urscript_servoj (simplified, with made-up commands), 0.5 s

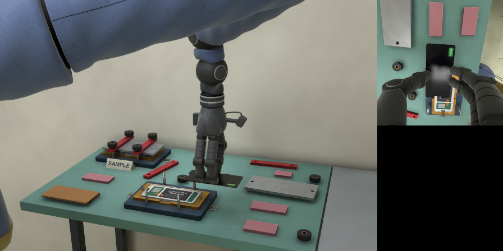R joints 107 28 -116 111 -68 8 -36, 702 -93 896, 0 0 -100, -89 -45 0, 42, tips 0 -32 177, 15 32 178, -15 32 178. Torso joints 667. Base. Camera -56 -875 1376, 62 72 -31, 75 -66 -2
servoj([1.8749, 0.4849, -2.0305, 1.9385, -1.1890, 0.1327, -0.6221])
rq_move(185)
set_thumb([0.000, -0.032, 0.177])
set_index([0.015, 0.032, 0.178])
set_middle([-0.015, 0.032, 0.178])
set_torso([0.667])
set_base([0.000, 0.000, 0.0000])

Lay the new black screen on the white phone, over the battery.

servoj([1.8530, 0.3731, -1.9727, 2.0353, -1.1909, 0.1078, -0.4293])
rq_move(210)
set_thumb([0.000, -0.027, 0.176])
set_index([0.015, 0.027, 0.177])
set_middle([-0.015, 0.027, 0.177])
set_torso([0.666])
set_base([0.000, 0.000, 0.0002])
